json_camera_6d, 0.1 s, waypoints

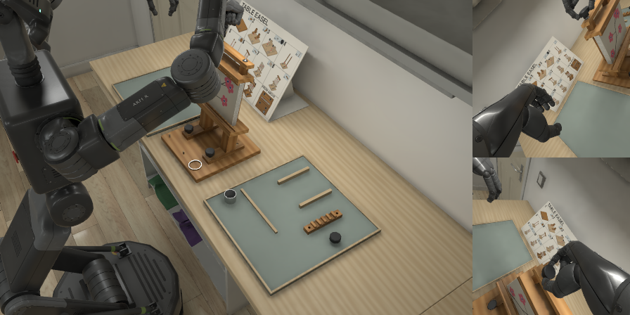R -46 -379 1313, -13 73 67, 44 -56 70, 15, tips 16 26 124, 16 67 125, 7 45 63, -10 43 56, -22 42 51. L -256 -508 1511, 0 71 70, -100 2 -2, 37, tips 15 -21 124, 21 -73 125, 4 -73 125, -12 -73 122, -27 -75 109. Base. Camera 1887, 0 -71 -70
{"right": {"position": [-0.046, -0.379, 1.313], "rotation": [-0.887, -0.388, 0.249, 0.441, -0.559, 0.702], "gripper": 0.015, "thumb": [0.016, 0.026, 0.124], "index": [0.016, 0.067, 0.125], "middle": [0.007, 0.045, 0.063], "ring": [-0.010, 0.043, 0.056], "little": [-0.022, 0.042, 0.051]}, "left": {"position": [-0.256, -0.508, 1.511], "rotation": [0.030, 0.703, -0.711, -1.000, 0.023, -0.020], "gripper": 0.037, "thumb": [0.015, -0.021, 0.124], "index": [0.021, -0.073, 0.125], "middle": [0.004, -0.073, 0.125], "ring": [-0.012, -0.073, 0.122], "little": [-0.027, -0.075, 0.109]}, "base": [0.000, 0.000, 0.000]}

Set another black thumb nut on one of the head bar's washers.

{"right": {"position": [-0.046, -0.379, 1.313], "rotation": [-0.887, -0.386, 0.255, 0.443, -0.547, 0.710], "gripper": 0.000, "thumb": [0.017, 0.031, 0.123], "index": [0.017, 0.062, 0.124], "middle": [0.007, 0.045, 0.063], "ring": [-0.010, 0.043, 0.057], "little": [-0.021, 0.041, 0.052]}, "left": {"position": [-0.256, -0.508, 1.511], "rotation": [0.034, 0.701, -0.712, -0.999, 0.025, -0.023], "gripper": 0.037, "thumb": [0.015, -0.021, 0.124], "index": [0.021, -0.072, 0.125], "middle": [0.004, -0.073, 0.125], "ring": [-0.012, -0.074, 0.122], "little": [-0.028, -0.075, 0.109]}, "base": [0.000, 0.000, 0.000]}
